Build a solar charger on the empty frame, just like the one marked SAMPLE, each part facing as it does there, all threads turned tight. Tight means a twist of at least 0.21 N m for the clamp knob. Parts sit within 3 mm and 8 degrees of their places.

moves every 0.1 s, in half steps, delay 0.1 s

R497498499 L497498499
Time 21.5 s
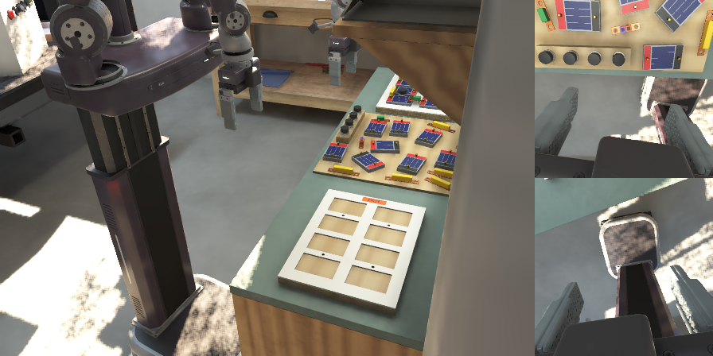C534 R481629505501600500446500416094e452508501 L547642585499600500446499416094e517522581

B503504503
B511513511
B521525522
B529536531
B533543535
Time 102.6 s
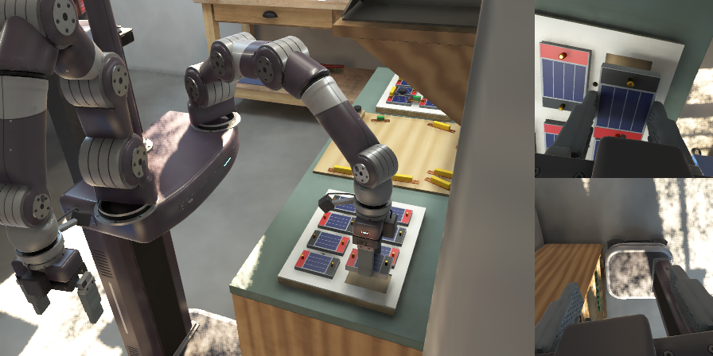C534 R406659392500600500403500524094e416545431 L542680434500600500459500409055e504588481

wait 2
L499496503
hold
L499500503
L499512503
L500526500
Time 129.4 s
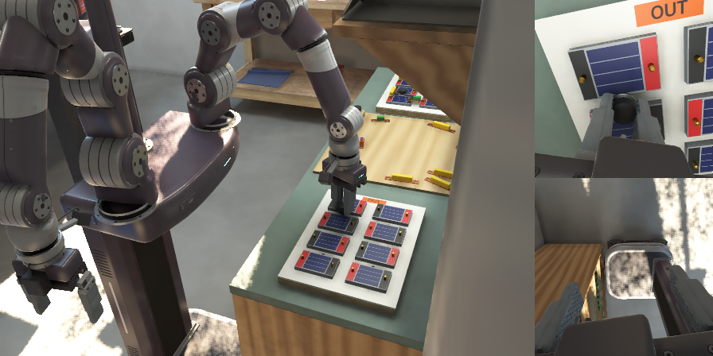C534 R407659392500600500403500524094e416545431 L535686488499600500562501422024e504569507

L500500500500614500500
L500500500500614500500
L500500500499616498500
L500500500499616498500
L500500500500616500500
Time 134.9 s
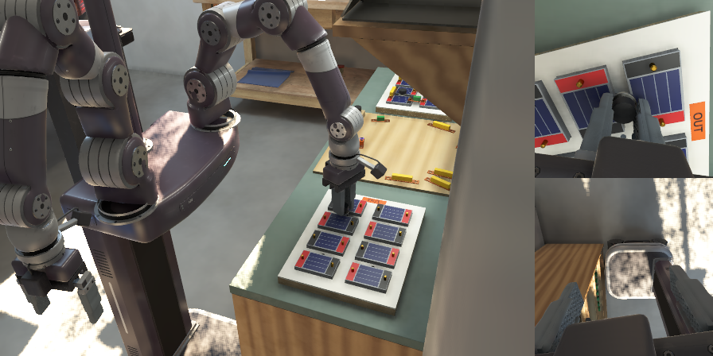C534 R407659392500600500403500524094e416545431 L535686487500600500574500568024e504569507

L498500501500580500500
L499500503500604500500
L499500503500614500500
L499500503499616498500
L499500503499616498500
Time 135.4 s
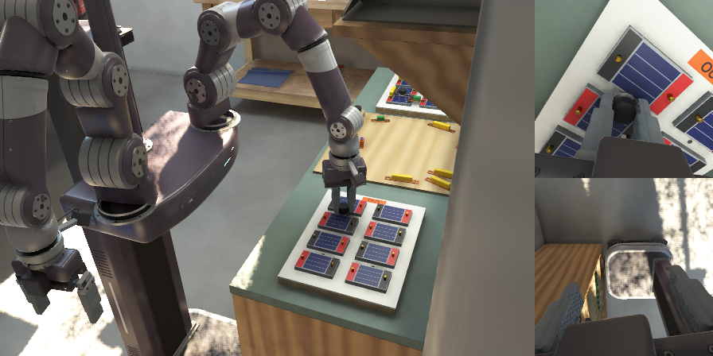C534 R406659392500600500403500524094e416545431 L535686487499600500600501494024e505569507

L499500503499614498500
L499500503499614498500
L501500502499616498500
L501500502499616498500
L501500502499616498500
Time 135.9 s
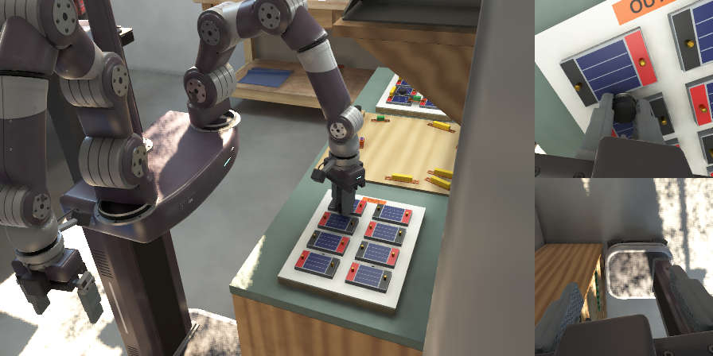C534 R406659392500600500403500524094e416545431 L535686487499600500545501411024e505569507

L501500502499614498500
L501500502499614498500
L500500500499616498500
L500500500499616498500
L500500500499614498500
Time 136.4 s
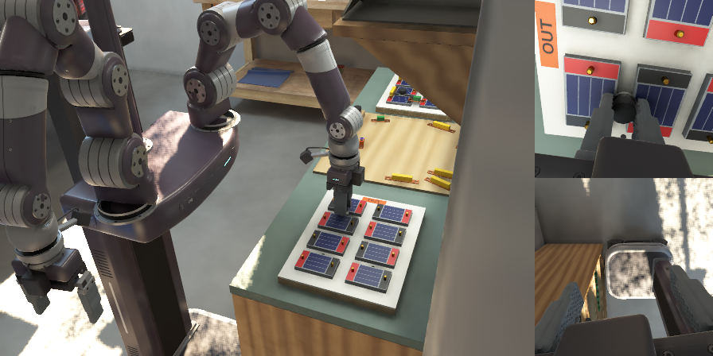C534 R406659392500600500403500524094e416545431 L535686488499600500446500416024e504569507

L500500500500614500500
L500500500500616500500
L500500500500616500500
L500500500500616500500
L500500500500614500500
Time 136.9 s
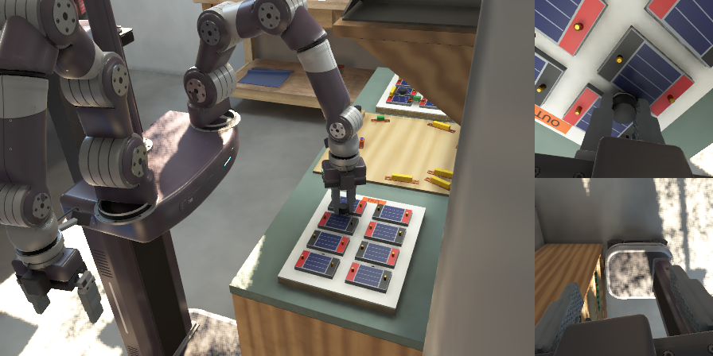C534 R406659392500600500403500524094e416545431 L535686488500600500400500504024e504569507

L500500500500614500500
L500500500500616500500
L498500501500616500500
L498500501500616500500
L498500501500614500500
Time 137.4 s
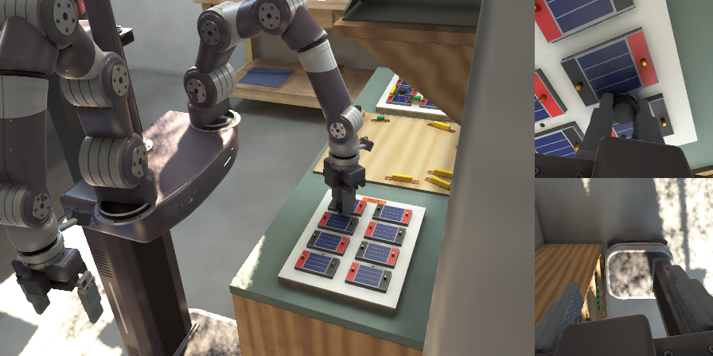C534 R406659392500600500403500524094e416545431 L535686488500600500453500588024e505569508

L498500501500612500500
L498500501500594500500
L498500501500572500500
L498500501500540500500
hold
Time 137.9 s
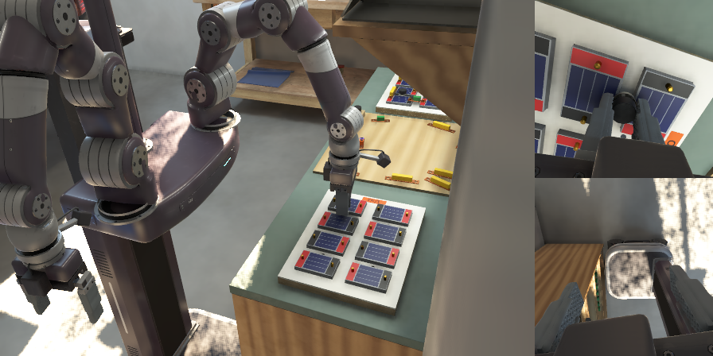C534 R407659392500600500403500524094e416545431 L535686488499600500533500594024e505569508

L498500501500502500500
hold
L498500501500496500510
L498500501500474500500
L498500501500448500500
L499498503500418500500
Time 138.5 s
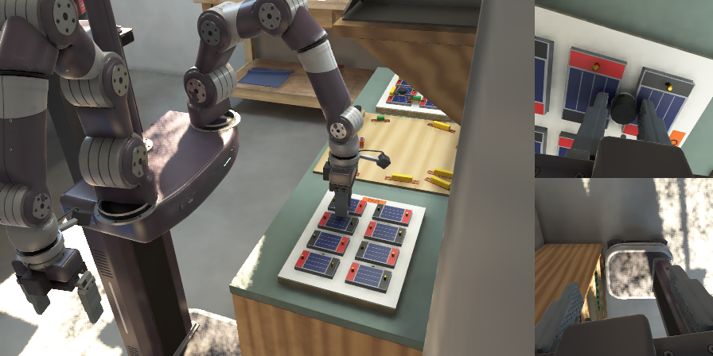C534 R406659392500600500403500524094e416545431 L535686487499600500529500596034e505569507

L499498503500396500500
L501498502500386500500
L500498500500386500500
L500498500500386500500
L498498501500384500500
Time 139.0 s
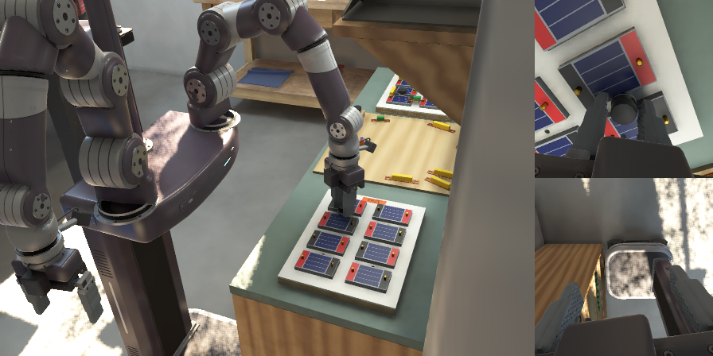C534 R406659392500600500403500524094e416545431 L535686487500600500443500582034e505569507

L499500503500384500500
L499500503500384500500
L499498503500386500500
L500498500500386500500
L500498500498384501500
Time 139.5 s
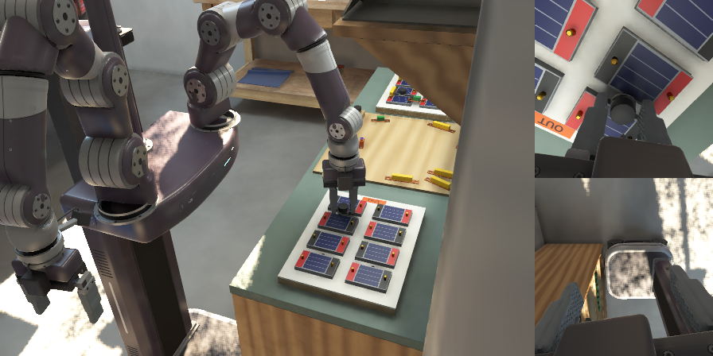C534 R406659392500600500403500524094e416545431 L535686488500600500400500503034e504569507

L499500503498384501500
L499498503500384500500
L499498503500386500500
L500498500500386500500
L499500503498384501500
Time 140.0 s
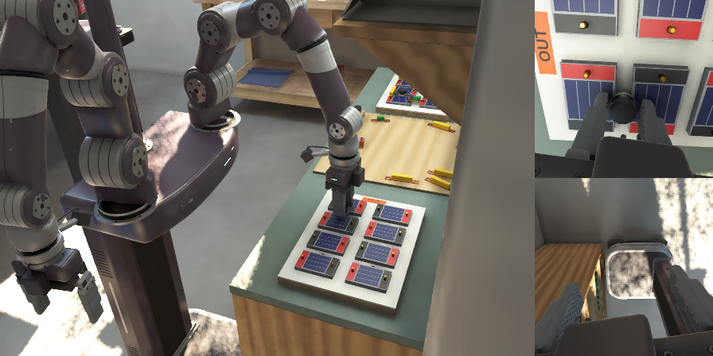C534 R406659392500600500403500524094e416545431 L535686487500600500456500410034e504569507

L499500503498384501500
L499498503500384500500
L500498500500386500500
L500498500500386500500
L498500501499384498500
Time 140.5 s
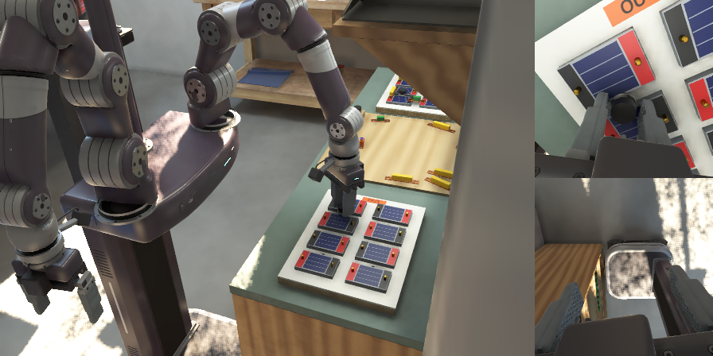C534 R406659392500600500403500524094e416545431 L535686488499600501555501417034e505569507

L499500503499384498500
L499498503498386501500
L501498502498386501500
L500498500500384500500
L498500501500388500500
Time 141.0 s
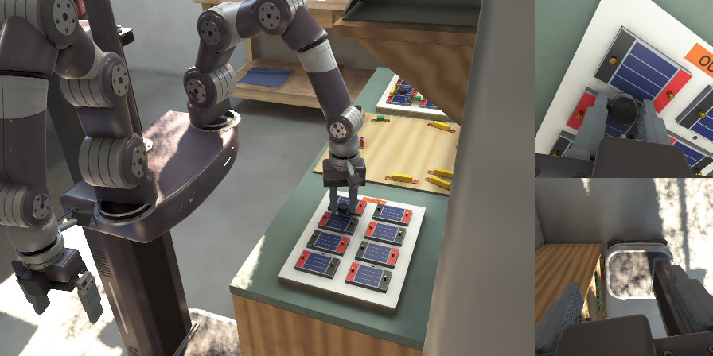C534 R406659392500600500403500524094e416545431 L535686488499600500600501505034e505569508

L498498501500406500500
L499498503500432500478
L501498502500486500500
L499500503500538500500
L499500503500580500500
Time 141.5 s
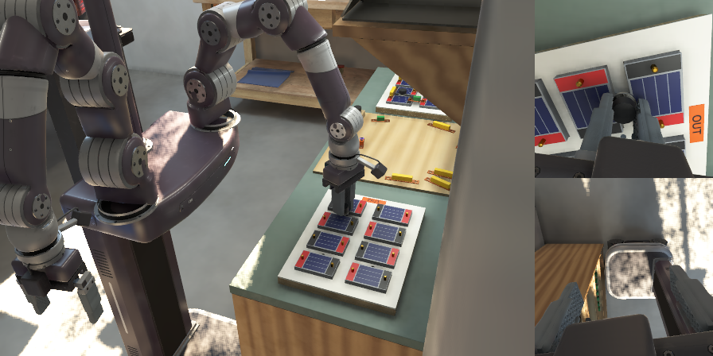C534 R406659392500600500403500524094e416545431 L535686487499600500575500566024e505569507

L499500503500604500500
L499500503499614498500
L501500502499614498500
L501500502500614500500
L501500502500616500500
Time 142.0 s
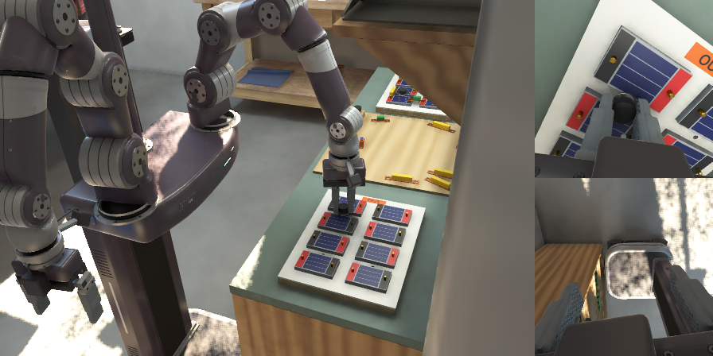C534 R406659392500600500403500524094e416545431 L535686487499600500599501485024e505569507

L501500502499616498500
L501500502499616498500
L501500502499614498500
L501500502499614498500
L501500502499616498500
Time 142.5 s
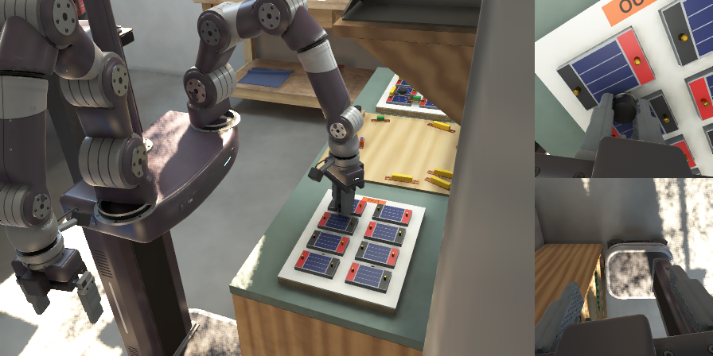C534 R406659392500600500403500524094e416545431 L535686487499600500537501407024e505569507

L501500502499616498500
L501500502499614498500
L501500502499616498500
L501500502499616498500
L501500502500616500500
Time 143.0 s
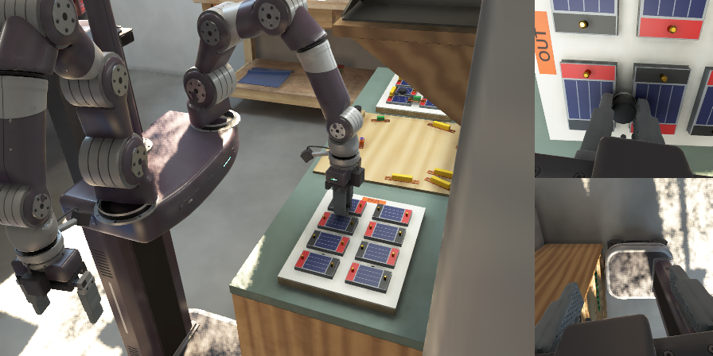C534 R406659392500600500403500524094e416545431 L535686488499600500438500421024e505569507

L500500500500614500500
L500500500500614500500
L500500500500614500500
L500500500500616500500
L500500500500616500500
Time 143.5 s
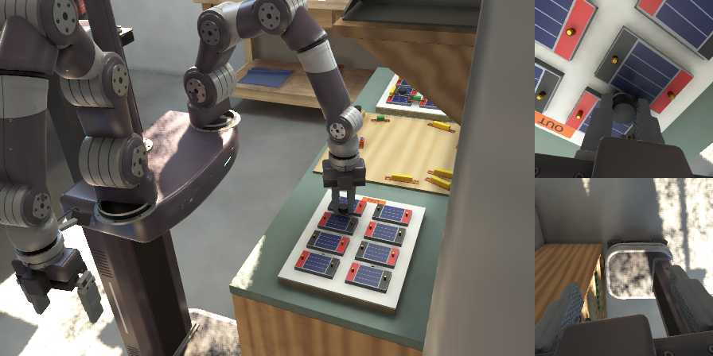C534 R406659392500600500403500524094e416545431 L535686488499600500401499513024e505569507

L500500500500616500500
L500500500500614500500
L500500500499614498500
L500500500499616498500
L500500500500612500500
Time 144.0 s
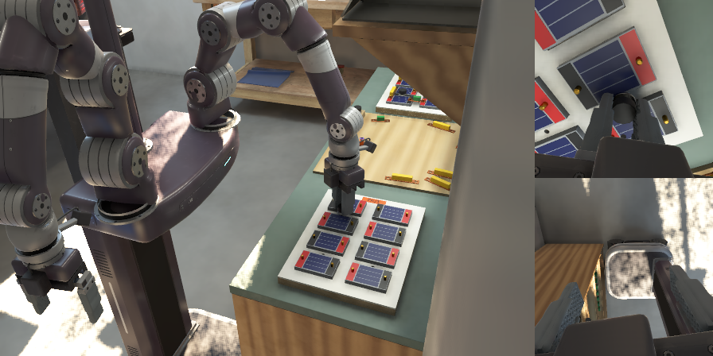C534 R406659392500600500403500524094e416545431 L535686488499600500461499592024e505569507

L498500501500594500500
L498500501499572498500
L498500501499540498500
L499500503500514500500
L499500503500502500500
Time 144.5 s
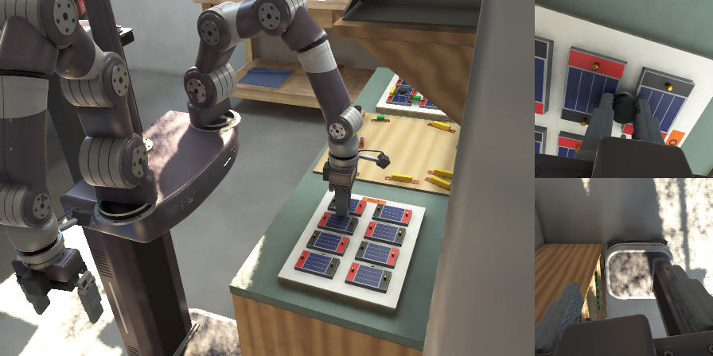C534 R407659392500600500403500524094e416545431 L535686487500600500533500594024e504569507

hold
L498500501500496500510
L498500501500472500500
L498500501500444500500
L501498502500412500500
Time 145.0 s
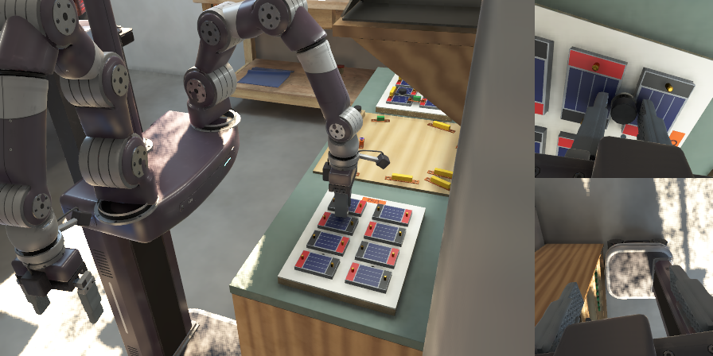C534 R406659392500600500403500524094e416545431 L535686487500600500527500596034e504569507

L501498502500390500500
L501498502500378500500
L499500503500376500500
L499500503500376500500
L498498501500376500500
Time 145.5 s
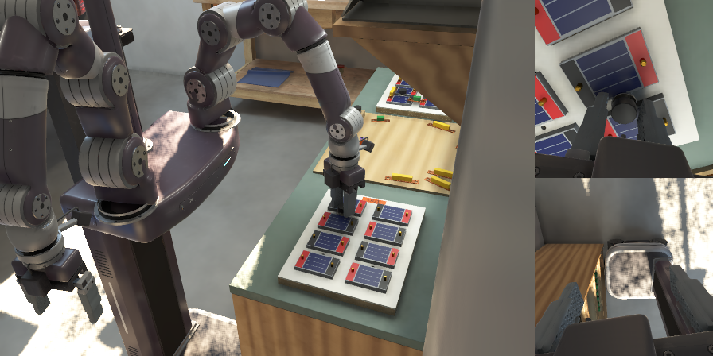C534 R406659392500600500403500524094e416545431 L535686488500600501437499578034e505569507

L500498500500378500500
L500498500499378498500
L499500503497376499500
L499498503498376501500
L499498503498376501500
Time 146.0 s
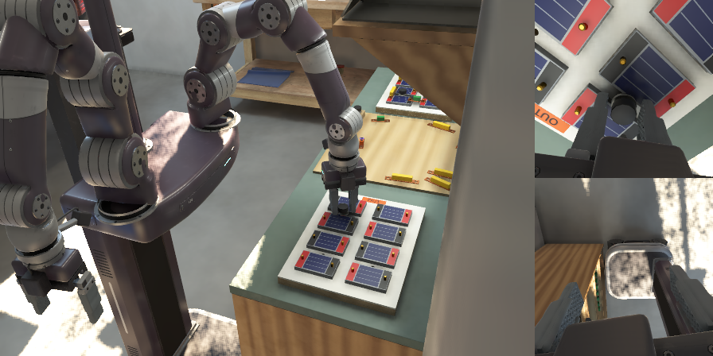C534 R406659392500600500403500524094e416545431 L535686487500600500403500478034e504569507

L498498501500376500500
L498500501500376500500
L501500502498378501500
L501500502498378501500
L499498503498380501500
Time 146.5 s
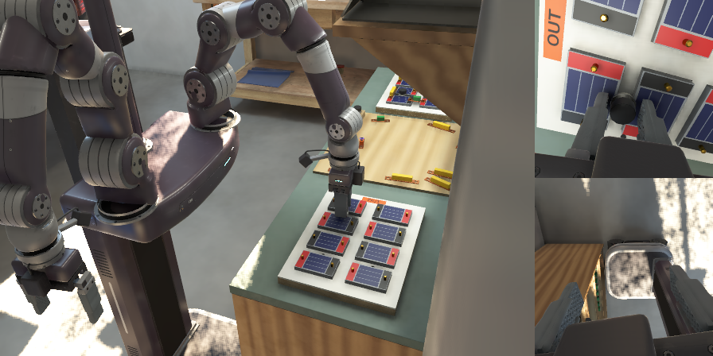C534 R406659392500600500403500524094e416545431 L535686487500600500477500403034e504569507

L498498501500398500500
L498498501500428500478
L498498501500482500500
L501498502500534500500
L501498502500578500500
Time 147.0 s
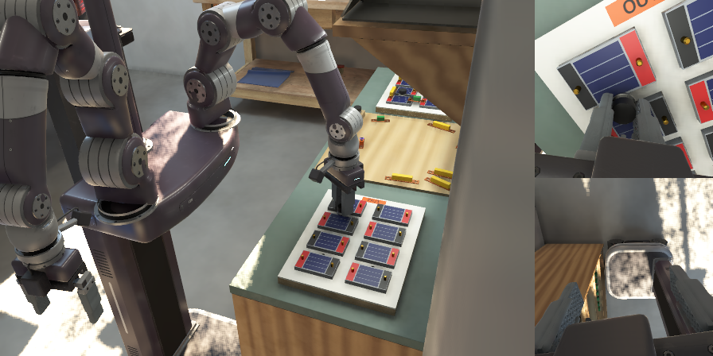C534 R406659392500600500403500524094e416545431 L535686488500600500547501412024e504569507

L501498502500600500500
L501498502500610500500
L501498502500612500500
L501498502500612500500
L501498502500612500500
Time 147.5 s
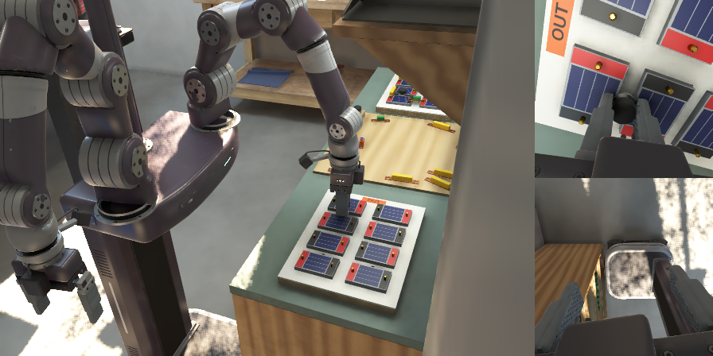C534 R406659392500600500403500524094e416545431 L535686488500600500464500407024e505569507

L501498502500612500500
L501498502500612500500
L501498502500612500500
L501498502500612500500
L501498502500610500500
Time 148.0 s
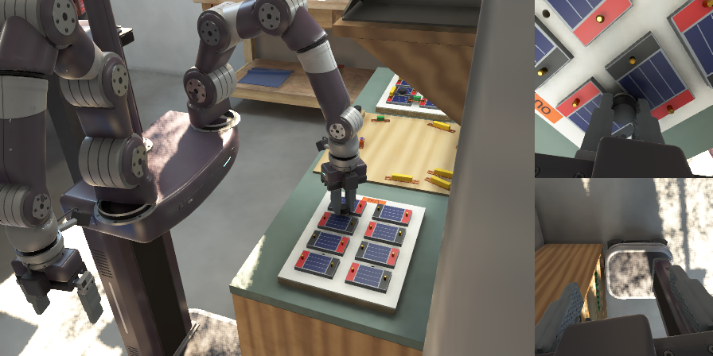C534 R406659392500600500403500524094e416545431 L535686488500600500404500471024e505569507

L501498502500612500500
L501498502500612500500
L501498502500612500500
L501498502500612500500
L501500502500490500500
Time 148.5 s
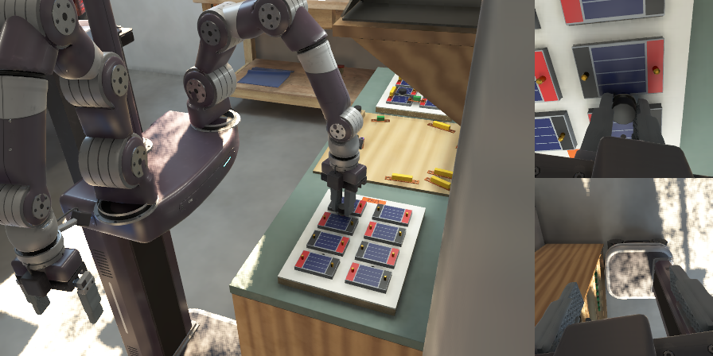C534 R406659392500600500403500524094e416545431 L535686488499600500430499572024e505570507

hold
hold
hold
hold
L498500501500524500500
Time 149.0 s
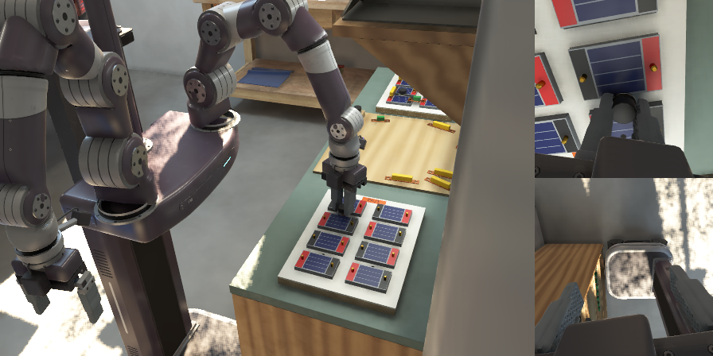C534 R406659392500600500403500524094e416545431 L535686488499600500428499570024e505570507

L498500501500550500500
L498500501500554500500
L499500503500542500500
L501500502500526500500
hold
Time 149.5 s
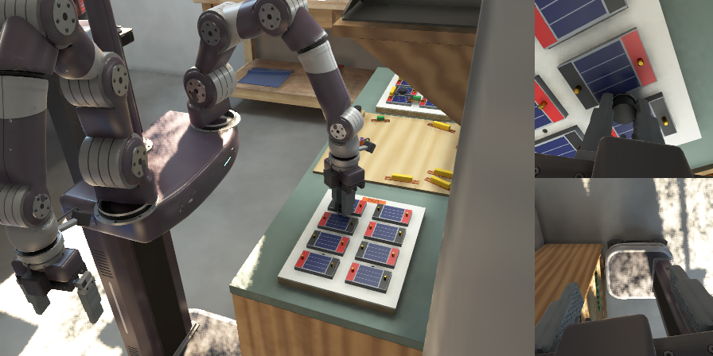C534 R406659392500600500403500524094e416545431 L535686487499600501452499588024e505570507

hold
L498500501500500500510
L498500501500498500500
hold
hold
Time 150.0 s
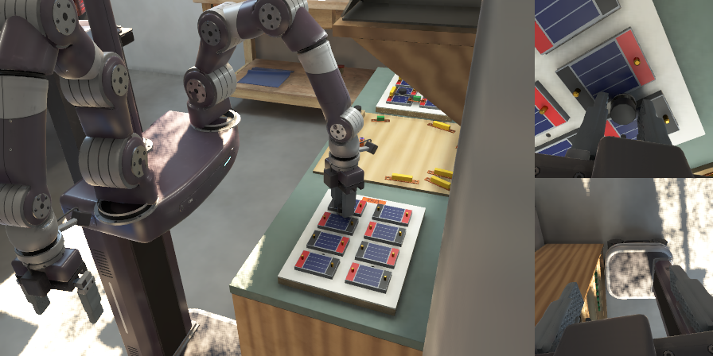C534 R406659392500600500403500524094e416545431 L535686487499600501455499589034e505570507

hold
hold
L501486502500498500500
L501472506500494500500
L505464531499480498500
L510462564500464500504
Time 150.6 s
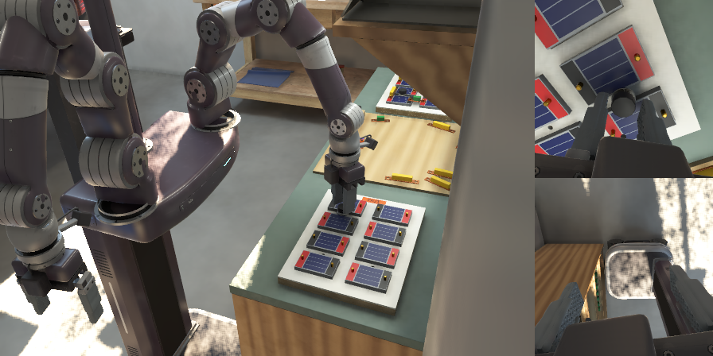C534 R407659392500600500403500524094e416545431 L536683488499600501452499588034e504568508

L517468597500450500500
L524476618500442500500
L526486630502434499500
L526490632502426499500
L525494633502420499500
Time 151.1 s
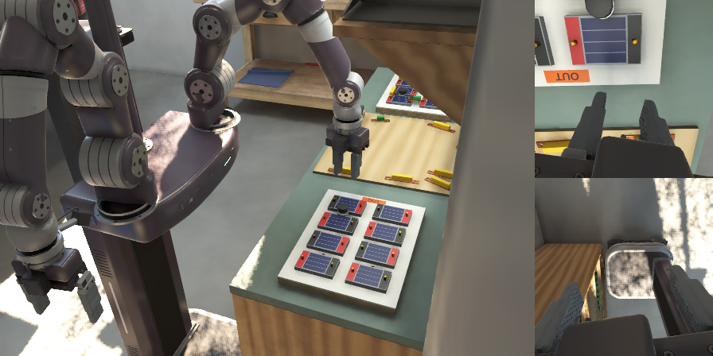C534 R406659392500600500403500524094e416545431 L541677515500600499416500554038e503561523

L526494632502416499500
L526496632503412501500
L526496632504410500500
L525498633504408498500
L526500635504406498500
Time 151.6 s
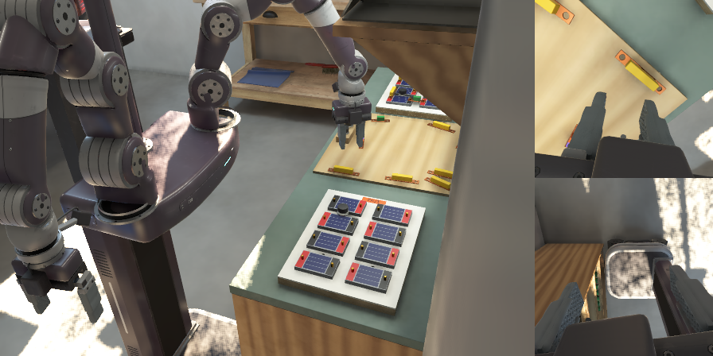C534 R407659392500600500403500524094e416545431 L548675548500600500402500480038e506562541

L525500633502406499500
L526500632502406499500
L526502632502408499500
L526502632502410499500
L526504632501416497500
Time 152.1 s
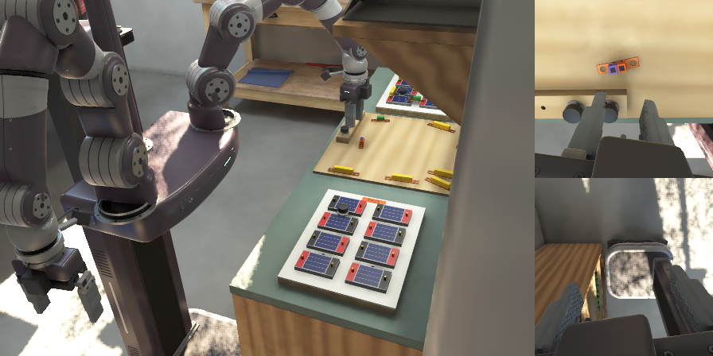C534 R407659392500600500403500524094e416545431 L556676582500600500449500414038e510568559

L526504630501420497500
L524508622502424499500
L520508611502430499500
L517510592501438497500
L514510571501448497500
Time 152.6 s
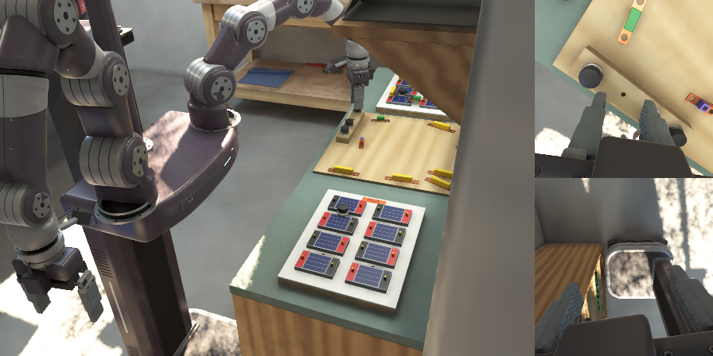C534 R407659393500600500403500524094e416545431 L562677611501600500509500400038e514582577

L507512546502464499500
L504512525502478499500
L503506510502488499500
hold
L500498500502500499500
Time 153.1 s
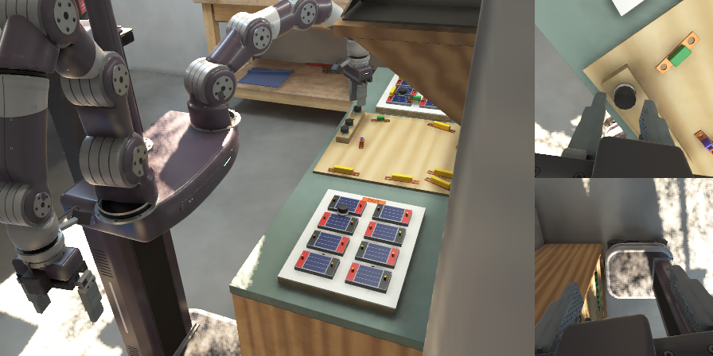C534 R407659393500600500403500524094e416545431 L564680622501600500538500407038e516591583

hold
L497500499
L498510496
L500520496
L500526496499500503500
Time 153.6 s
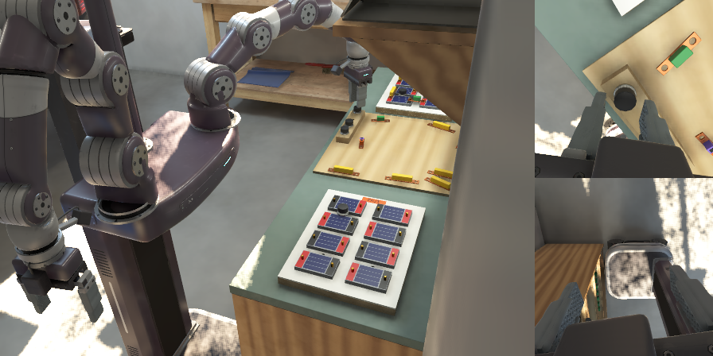C534 R407659393500600500403500524094e416545431 L564682622501600501538500407038e516591583

L499526498
L499520498
L499510498502500499474
L499502498
hold
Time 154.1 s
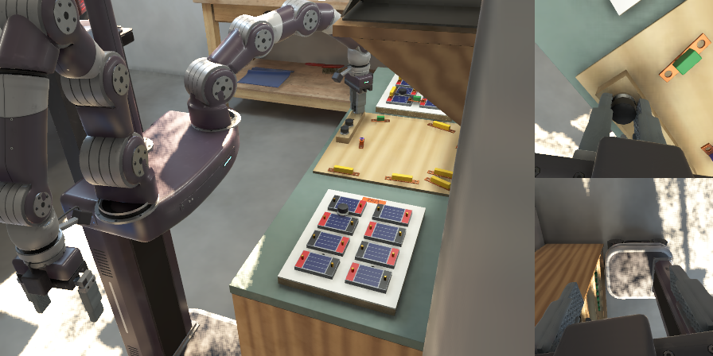C534 R407659393500600500403500524094e416545431 L564687621500600501538501407024e517595583

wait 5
L498496496
hold
hold
hold
L496486497
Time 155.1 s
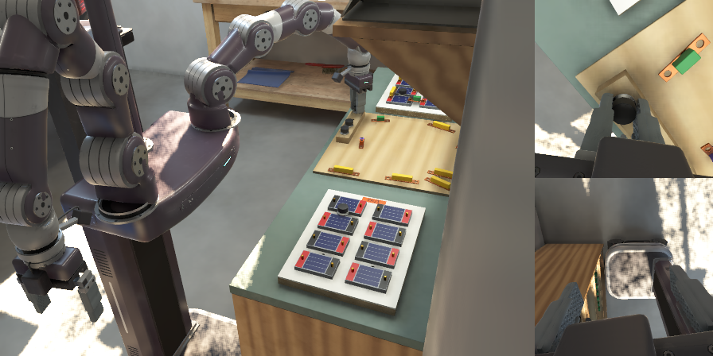C534 R407659393500600500403500524094e416545431 L564687621500600501538501407024e517595583

L498470496502500499500
L498450496
L498440496
Re501500502 L498448492499492498500e495458494
L497464481499482498500
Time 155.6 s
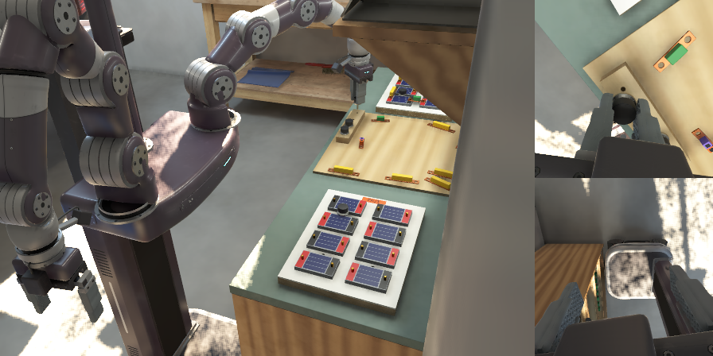C534 R407659393500600500403500524094e416545431 L564677621501600502538501408024e516589582

L499474453500472500500
L499476422498468501500
L497474392498462501500
L496480372497458499500
L496484363497456499500
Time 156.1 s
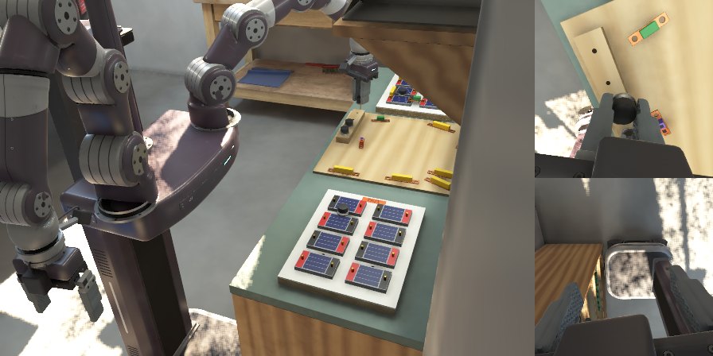C534 R407659393500600500403500524094e416545431 L564671603501600502562501422024e514576573

L497490360496452500500
L497492360496450500500
L497494360497448499500
L495496361497446499500
L497498360496444500500
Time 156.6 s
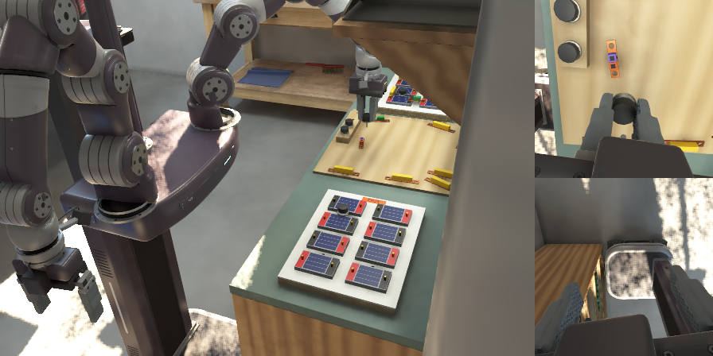C534 R407659392500600500403500524094e416545431 L563669567501600503590500456024e513565554

L497498360496444500500
L497500360496444500500
L497500360497444499500
L498502362497444499500
L498502362496446500500
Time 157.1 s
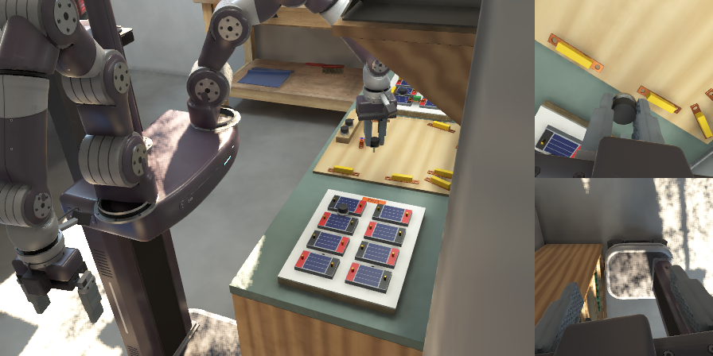C534 R407659392500600500403500524094e416545431 L562669532500600502600499505024e512562535

L497504360495448498500
L497504360496450497500
L498506362497452499500
L498508371496456500500
L497510383496460500500
